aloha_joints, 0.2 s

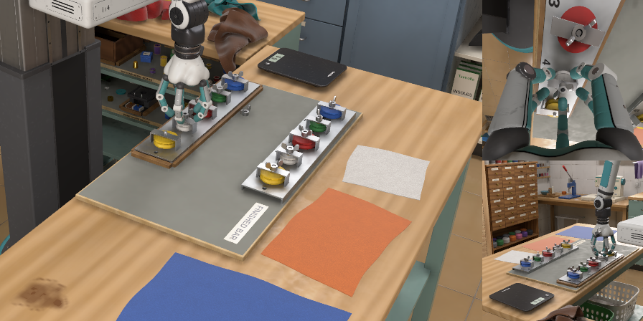R joints 7 29 136 0 15 26, 409 -42 73, 0 0 -100, 84 -55 0, 50, tips 0 -33 146, 32 -10 146, 20 27 147, -20 27 147, -31 -10 146. Torso joints 806. Camera 1429 -1388 997, -45 72 -53, 82 57 7
[0.123, 0.502, 2.367, 0.002, 0.269, 0.455, 0.32, 0.000, -0.033, 0.146, 0.032, -0.010, 0.146, 0.020, 0.027, 0.147, -0.020, 0.027, 0.147, -0.031, -0.010, 0.146, 0.806]

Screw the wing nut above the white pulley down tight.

[0.123, 0.502, 2.367, 0.000, 0.270, 0.435, 0.33, 0.000, -0.035, 0.146, 0.032, -0.010, 0.146, 0.020, 0.028, 0.147, -0.020, 0.028, 0.147, -0.033, -0.011, 0.146, 0.806]
